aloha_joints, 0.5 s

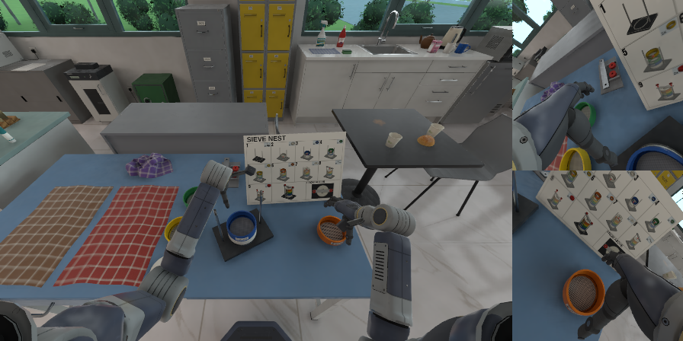R joints 60 11 -40 105 25 -80 -27, 457 -290 882, 0 0 -100, 98 21 0, 96, tips 15 -28 114, 21 121 114, 4 122 115, -13 123 112, -29 119 91. L joints 1 31 -23 88 -11 -88 37, 567 125 926, -1 0 -100, -95 -30 1, 96, tips 15 25 115, 21 -118 117, 4 -120 117, -13 -120 114, -28 -115 94. Torso joints 631. Base. Head 0 45. Camera 115 -1 1494, 71 0 -71, 0 -100 0
[0.009, 0.541, -0.396, 1.532, -0.195, -1.529, 0.651, 1.00, 0.015, 0.025, 0.115, 0.021, -0.118, 0.117, 0.004, -0.120, 0.117, -0.013, -0.120, 0.114, -0.028, -0.115, 0.094, 1.045, 0.189, -0.702, 1.836, 0.439, -1.401, -0.471, 1.00, 0.015, -0.028, 0.114, 0.021, 0.121, 0.114, 0.004, 0.122, 0.115, -0.013, 0.123, 0.112, -0.029, 0.119, 0.091, 0.631, 0.000, 0.000, 0.000, 0.001, 0.785]

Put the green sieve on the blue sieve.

[0.222, 0.560, -0.309, 1.439, -0.020, -1.354, 0.301, 1.00, 0.015, 0.027, 0.114, 0.021, -0.120, 0.115, 0.004, -0.120, 0.117, -0.013, -0.122, 0.113, -0.029, -0.117, 0.092, 1.045, 0.189, -0.702, 1.836, 0.439, -1.402, -0.471, 1.00, 0.015, -0.027, 0.114, 0.021, 0.121, 0.115, 0.004, 0.122, 0.115, -0.013, 0.123, 0.112, -0.029, 0.118, 0.091, 0.630, 0.000, 0.000, 0.000, 0.003, 0.785]
